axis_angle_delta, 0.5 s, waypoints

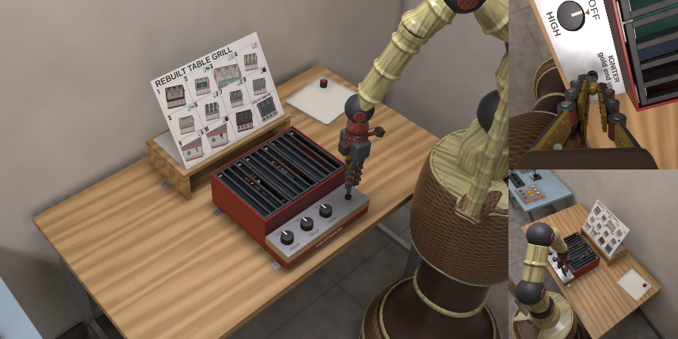R 333 228 155, -1 -1 -100, 92 -38 -1, 11. Base. Camera -339 1401 1503, 48 -53 -70, -74 -67 0

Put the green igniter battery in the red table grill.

position: -0.1 0.1 -1.3; gripper: 0.7
